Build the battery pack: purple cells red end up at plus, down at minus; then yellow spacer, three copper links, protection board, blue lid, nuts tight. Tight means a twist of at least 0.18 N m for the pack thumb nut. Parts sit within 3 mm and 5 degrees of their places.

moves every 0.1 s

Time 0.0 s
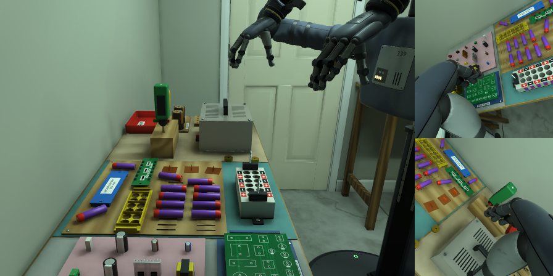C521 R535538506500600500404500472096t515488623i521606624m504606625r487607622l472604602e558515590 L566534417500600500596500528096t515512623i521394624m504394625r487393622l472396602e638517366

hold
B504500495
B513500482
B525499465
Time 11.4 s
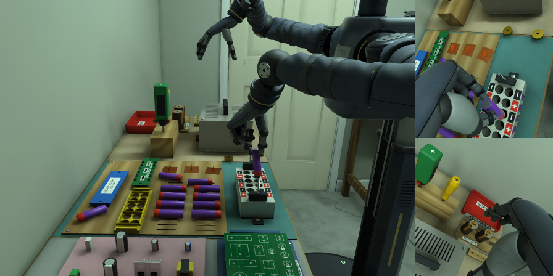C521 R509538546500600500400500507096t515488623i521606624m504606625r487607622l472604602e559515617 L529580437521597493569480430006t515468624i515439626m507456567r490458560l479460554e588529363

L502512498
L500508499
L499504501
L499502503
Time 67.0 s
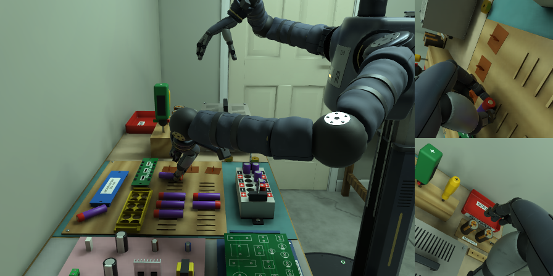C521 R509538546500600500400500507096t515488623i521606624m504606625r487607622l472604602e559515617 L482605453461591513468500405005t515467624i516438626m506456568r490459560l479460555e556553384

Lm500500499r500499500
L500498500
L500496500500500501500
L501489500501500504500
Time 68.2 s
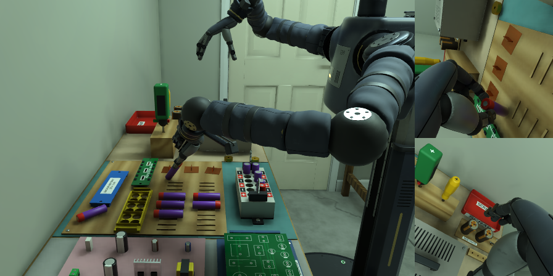C521 R509538546500600500400500507096t515488623i521606624m504606625r487607622l472604602e559515617 L482595453448584517468500405006t515467624i515437625m507456570r490459562l479460556e561550378

L501492500499499499500t500495499m500500499
L503483498498497497500r500500499l500500499
L515474491495495493500
L527470483492492489500
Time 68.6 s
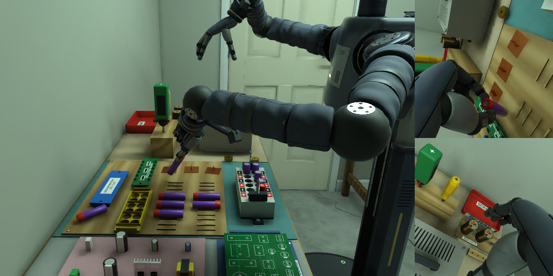C521 R508538546500600500400500507096t515488623i521606624m504606625r487607622l472604602e559515617 L485589451452587512472498404005t515467624i516438626m507456569r490459561l479460555e562546377

L535474476491491488500
L539481473492490487500
L540486473493490486500
L540488473493490485500i501506498m500500499r500500499
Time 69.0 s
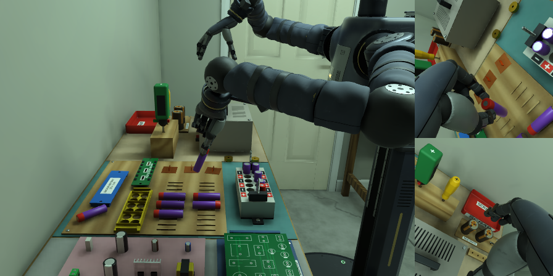C521 R509538546500600500400500507096t515488623i521606624m504606625r487607622l472604602e559515617 L499581441466594497484491402005t515467624i516438626m507456569r490459561l479460555e571538370

L541491472493491485500t500494498m500500498l500499499
L541493472493491486500t500493498i501507498r500499498
L537495474494492487500m500500498l500499498
L531497478496493488500
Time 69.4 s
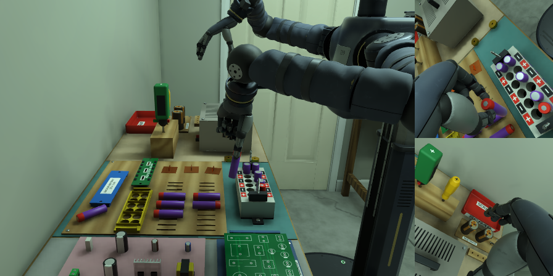C521 R509538546500600500400500507096t515488623i521606624m504606625r487607622l472604602e559515617 L519577427490598483496482402005t515467624i516438625m507456567r490458559l478459554e582532365

L522499485497495491500
L513500491498497494500t500494499i500506499
L506500496499498497500i500505499
Lt500495499m500500501l501501501
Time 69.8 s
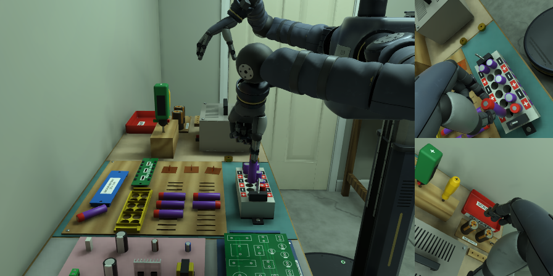C521 R509538546500600500400500507096t515488623i521606624m504606625r487607622l472604602e559515617 L526577422500598480500480402005t514467625i515438626m507456566r490458559l478459553e587530364

L500500500t501495499r500501501
hold
Lm500500501l500500501
L500503499499501499500
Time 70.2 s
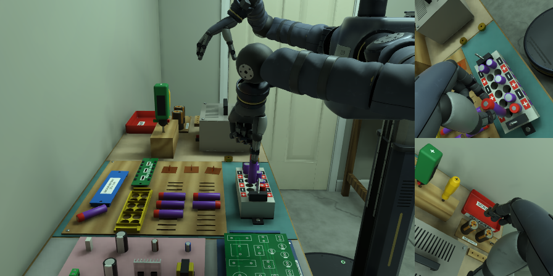C521 R509538546500600500400500507096t515488623i521606624m504606625r487607622l472604602e559515617 L526577422501598480500480402005t514467625i515438626m507456567r490459560l479460554e587530364

L500506498499501498500
L500508498
L499510498
L499512497
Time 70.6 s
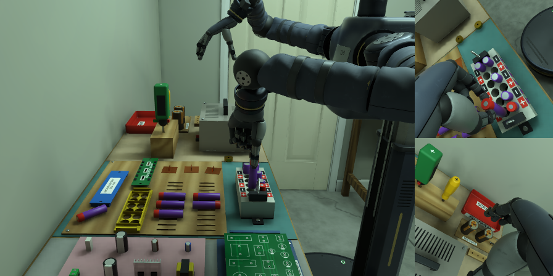C521 R509538546500600500400500507096t515488623i521606624m504606625r487607622l472604602e559515617 L526580421502598479499479402005t514467625i515438626m507456567r490459560l479460555e586531364

L499511497
L500508499
L501505502
L501502503
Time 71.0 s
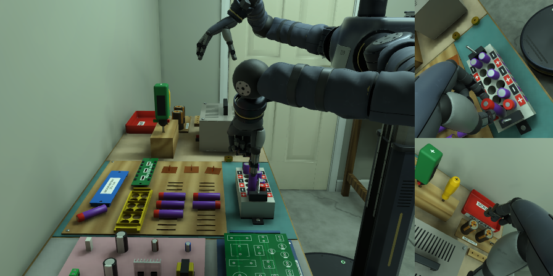C521 R509538546500600500400500507096t515488623i521606624m504606625r487607622l472604602e559515617 L526584421502598479499479402005t514467625i515438626m507456567r490459560l479460555e587532364

L501501503501500500500
L500501501503500499500
L500501498505499498500
L499501496507499498500
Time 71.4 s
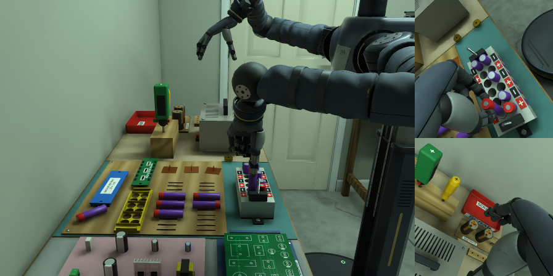C521 R509538546500600500400500507096t515488623i521606624m504606625r487607622l472604602e559515617 L526585421504598483499483402005t514467625i515438626m507456567r490459560l479460555e587532364

L498502494509500498500
L498503492511500497500
L498504491511500497500
L498503494507500498500
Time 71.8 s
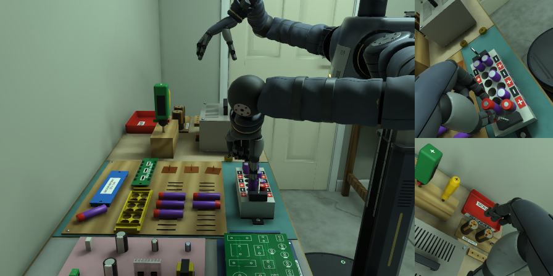C521 R509538546500600500400500507096t515488623i521606624m504606625r487607622l472604602e559515617 L526586419508600498499498400005t515467625i515438626m507456567r490459560l479460555e589531363

hold
hold
hold
hold
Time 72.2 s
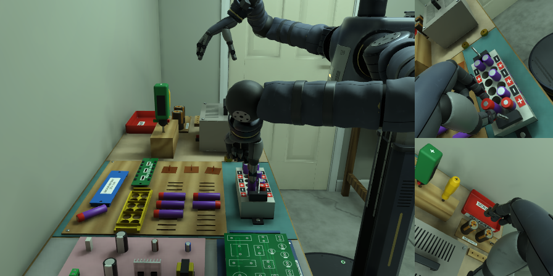C521 R509538546500600500400500507096t515488623i521606624m504606625r487607622l472604602e559515617 L525587418508600500499500400005t515467625i515438626m507456567r490459560l479460555e589531363

L500505499501500499500
L500510498502500499500
L500512499
L500510499501500500500t500496499i501504499
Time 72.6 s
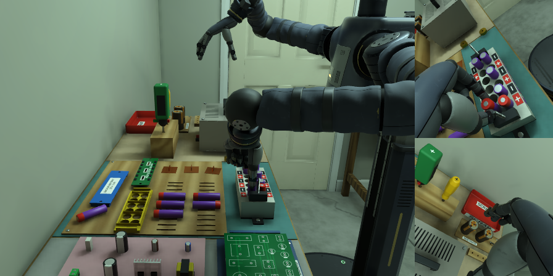C521 R509538546500600500400500507096t515488623i521606624m504606625r487607622l472604602e559515617 L525590418509600502499502400005t515467625i515438626m507456567r490459560l479460555e589532363

L500506500t500499500i500501500
Lt500501500i500499500
Lt500502500i499498500
Lt500504500i499497500
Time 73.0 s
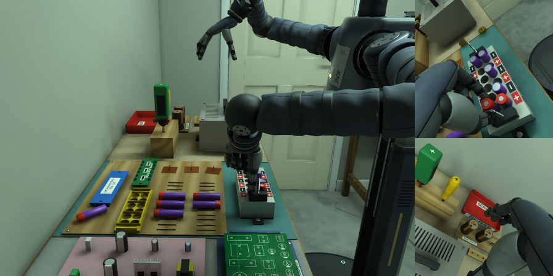C521 R509538546500600500400500507096t515488623i521606624m504606625r487607622l472604602e559515617 L525591418509600502499502400007t514468625i515436626m507456567r490459560l479460555e589533363

Lt500505500i500496500
Lt500505500i500497500
Lt500504500
Lt500503500
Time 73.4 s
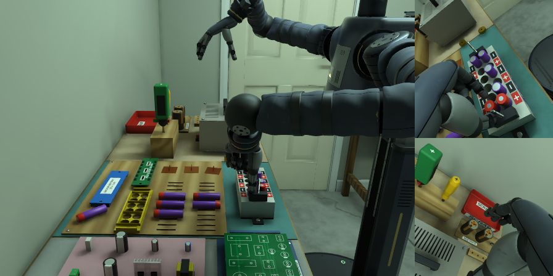C521 R509538546500600500400500507096t515488623i521606624m504606625r487607622l472604602e559515617 L525592418509600502499502400013t514472625i515433626m507456568r490459560l479460555e589533363

Lt500503500
hold
L500499500
L500498500
L500494500t501499500m500500501r500500501l500500501
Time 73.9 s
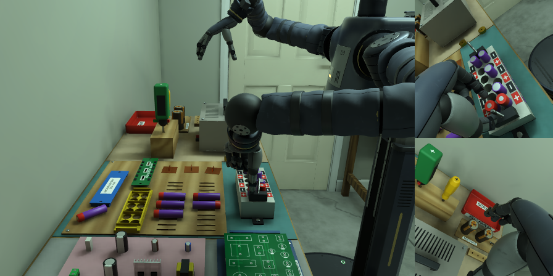C521 R509538546500600500400500507096t515488623i521606624m504606625r487607622l472604602e559515617 L525591418509600502499502400016t514475625i515433626m507456568r490459560l479460555e589532363

L498489500t501498500i500501500m500500502r500500502l500501502
L483488499500496502500m499499503l500501504
L465491499500491504500m499499503r500500502l501501503e483503504
L455495498499488506500t500499500m500500502r500500502
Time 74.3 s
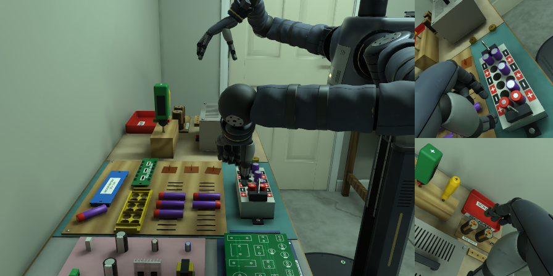C521 R509538546500600500400500507096t515488623i521606624m504606625r487607622l472604602e559515617 L518587417506600503505502400014t515473625i515433626m506456570r490459562l478461558e585533364

L451499498498488507500m500500502l500500501
L450502498498488507500i500501499m500500502r499500502l500500501
L450503499499488506500m500500502
L451504499498487506500m500500502r500500502
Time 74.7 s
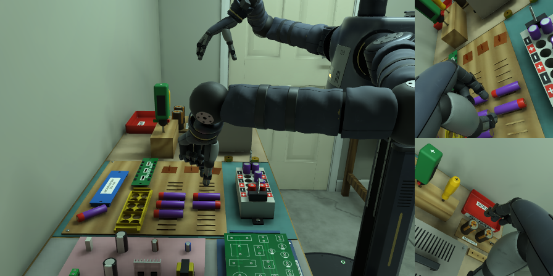C521 R509538546500600500400500507096t515488623i521606624m504606625r487607622l472604602e559515617 L496587416497600501523501403013t515473625i515434625m506456573r490459564l479461559e574537368

L451504498497487507500
L450504498497487507500r500501501e474504514
L450506499497488507500
L450507499497488507500
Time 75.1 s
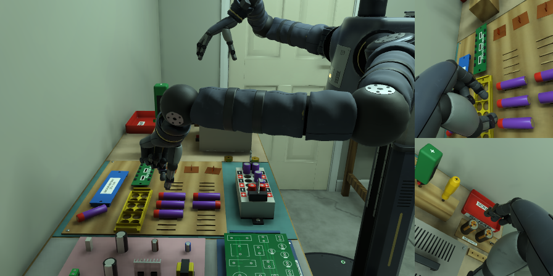C521 R509538546500600500400500507096t515488623i521606624m504606625r487607622l472604602e559515617 L474589415489599496540501409013t515473625i515434625m506456574r490460566l479461559e563540375

L451508499496487506500
L451509499496487506500
L452511499496488506500
L457513499496489505500
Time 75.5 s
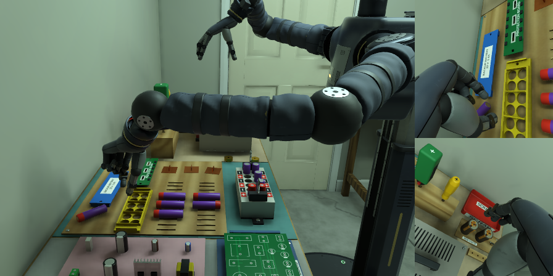C521 R509538546500600500400500507096t515488623i521606624m504606625r487607622l472604602e559515617 L453593415482598488556500417013t515473625i515434625m506456574r490460566l479461559e550543385

L464514499496490505500t500498500e477503524
L477513499497493504500t500499500e485501516
L488510500498496502500
L496506500499498501500
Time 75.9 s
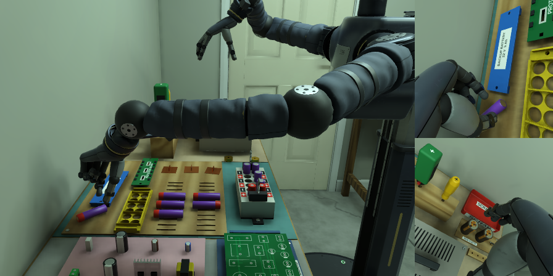C521 R509538546500600500400500507096t515488623i521606624m504606625r487607622l472604602e559515617 L442598414480596482565500424012t515472625i515434625m506456574r490460566l479461559e543544393

hold
hold
hold
L500507499
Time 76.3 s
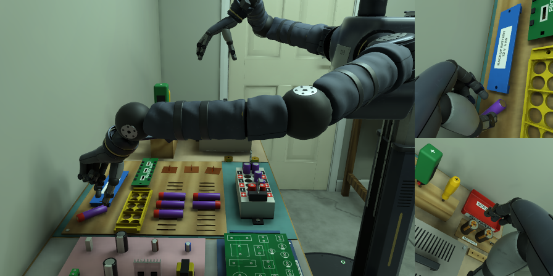C521 R509538546500600500400500507096t515488623i521606624m504606625r487607622l472604602e559515617 L442599414480596482565500424012t515472625i515434625m506456574r490460566l479461559e543544393

L500514499
L500516500
L500513500
L500509500
